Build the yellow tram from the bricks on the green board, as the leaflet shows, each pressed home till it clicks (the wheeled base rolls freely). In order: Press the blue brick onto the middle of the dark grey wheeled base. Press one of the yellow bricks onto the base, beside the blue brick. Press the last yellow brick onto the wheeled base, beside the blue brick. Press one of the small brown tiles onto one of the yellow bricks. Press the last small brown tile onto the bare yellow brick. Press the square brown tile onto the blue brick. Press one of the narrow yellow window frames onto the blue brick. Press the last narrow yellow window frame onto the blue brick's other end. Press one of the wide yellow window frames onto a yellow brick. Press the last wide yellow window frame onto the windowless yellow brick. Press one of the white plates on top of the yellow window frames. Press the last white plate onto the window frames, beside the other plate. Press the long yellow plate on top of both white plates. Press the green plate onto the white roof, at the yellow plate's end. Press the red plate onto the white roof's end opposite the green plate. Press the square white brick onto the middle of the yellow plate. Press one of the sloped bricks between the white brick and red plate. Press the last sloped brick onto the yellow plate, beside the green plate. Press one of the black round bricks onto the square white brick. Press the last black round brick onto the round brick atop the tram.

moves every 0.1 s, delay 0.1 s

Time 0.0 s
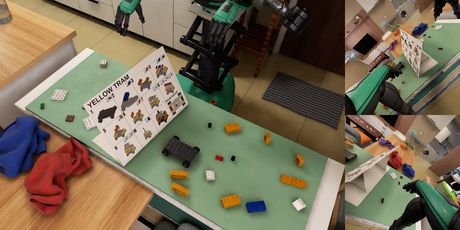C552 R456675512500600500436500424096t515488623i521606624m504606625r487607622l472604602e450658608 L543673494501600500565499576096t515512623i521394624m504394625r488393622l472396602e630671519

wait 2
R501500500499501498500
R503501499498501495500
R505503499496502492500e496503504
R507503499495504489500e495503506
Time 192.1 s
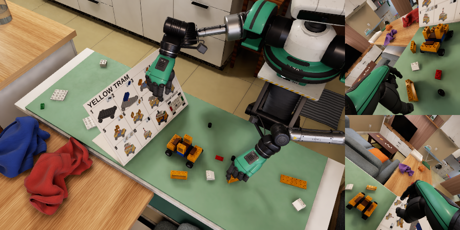C552 R488672414501600500449500414011t515528624i515565625m507543574r490540566l479539559e510676500 L558734371500600500588500547051t515498624i515409625m506456574r490460566l479461560e665679377

R490490507500504501500
R496495503500502501500
hold
hold
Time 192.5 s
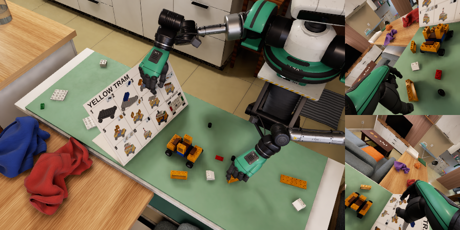C552 R485669415500600500445500416011t515528624i515565625m507543574r490540566l479539559e510675500 L558734371500600500588500547051t515498624i515409625m506456574r490460566l479461560e665679377

L499501500500505501500e502497499
L499503501500511501500
L499504502500513500500
L499505502500513500500
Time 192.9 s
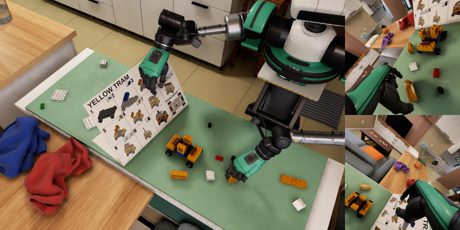C552 R485669415500600500445500416011t515528624i515565625m507543574r490540566l479539559e510675500 L558735372500600500594500535051t515498624i515409625m506456574r490460566l479461560e666679377

L500509502500508500500
L500513501
L500513500
L500511500
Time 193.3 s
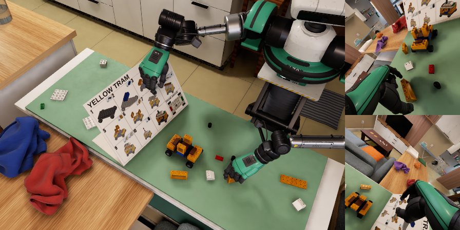C552 R485669415500600500445500416011t515528624i515565625m507543574r490540566l479539559e510675500 L558740372500600500596500528051t515498624i515409625m506456574r490460566l479461560e666681377

L500510500
L500509500
hold
hold
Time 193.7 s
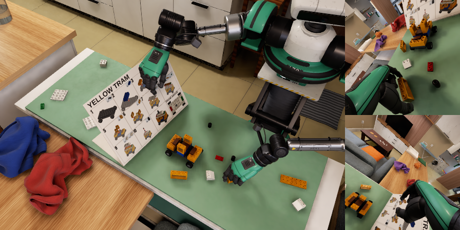C552 R485669415500600500445500416011t515528624i515565625m507543574r490540566l479539559e510675500 L558744372500600500596500529051t515498624i515409625m506456574r490460566l479461560e666683377

hold
L501500500t500495500i500505500
hold
Lt500495500i500505500
Lt500495500i500505500
